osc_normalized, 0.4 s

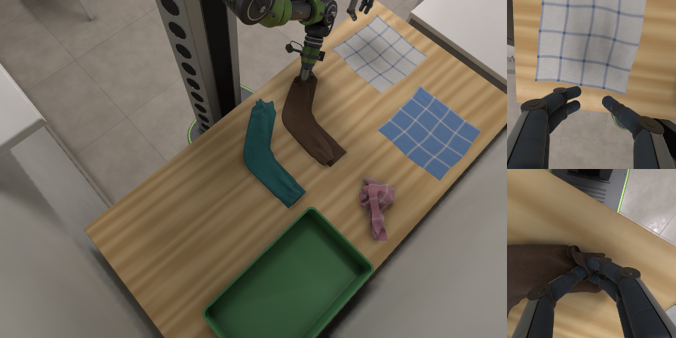R 255 74 799, 0 0 -100, -27 96 0, 0, tips 0 -13 144, 12 1 145, -12 0 146. L 321 331 904, 21 1 -98, -28 -96 -8, 30, tips 0 24 145, 12 -23 146, -12 -23 146. Base. Camera 441 -624 1750, -16 29 -94, 86 51 1

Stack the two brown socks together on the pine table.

[0.005, -0.007, 0.028, 0.031, 0.021, -0.014, 1.00, 0.000, 0.000, 0.000, 0.000, 0.000, 0.000, 0.000, 0.000, 0.000, 0.000, 0.000, 0.000, 0.000, 0.000, 0.000, 0.52, 0.000, 0.000, 0.000, 0.000, 0.000, 0.000, 0.000, 0.000, 0.000, 0.000, 0.000, 0.000]
